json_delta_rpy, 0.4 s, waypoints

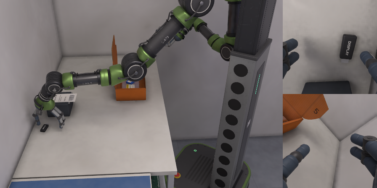R 460 -141 210, 71 69 -13, 50 -37 79, 65, tips 0 -42 146, 12 41 147, -12 41 147. L 567 671 37, -3 -1 -100, 90 44 -3, 99, tips 0 59 146, 12 -58 147, -12 -58 147. Base. Camera -413 1327 892, 48 -69 -54, -83 -56 -2

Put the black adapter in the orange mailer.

{"right": {"position": {"x": -0.1, "y": -0.1, "z": 0.0}, "thumb": {"thumb_x": 0.0, "thumb_y": -0.2, "thumb_z": 0.0}, "index": {"index_x": 0.0, "index_y": 0.3, "index_z": 0.0}, "middle": {"middle_x": 0.0, "middle_y": 0.3, "middle_z": 0.0}}, "left": {"position": {"x": -1.3, "y": -0.9, "z": -21.6}, "rotation": {"roll": 0.2, "pitch": -0.1, "yaw": 0.0}, "thumb": {"thumb_x": 0.0, "thumb_y": 0.7, "thumb_z": -0.2}, "index": {"index_x": 0.0, "index_y": -0.1, "index_z": -0.4}, "middle": {"middle_x": 0.0, "middle_y": 0.1, "middle_z": 0.4}}, "base": {"forward": 0.1, "left": -0.2, "turn_left": 0.0}}
